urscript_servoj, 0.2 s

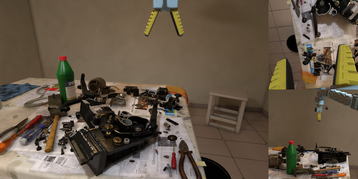R joints 54 34 0 1 0 -35 -55, 535 -593 374, 0 0 -100, 0 100 0, 92. Torso joints 394. Base. Camera -91 -506 380, 95 3 -32, 3 -100 0
servoj([0.9393, 0.5876, 0.0063, 0.0151, -0.0038, -0.6078, -0.9530])
rq_move(0)
set_torso([0.394])
set_base([0.000, 0.000, 0.0000])

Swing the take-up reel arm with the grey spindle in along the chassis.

servoj([0.9247, 0.5692, 0.0165, 0.0456, -0.0054, -0.6304, -0.9590])
set_base([-0.008, -0.049, 0.0207])
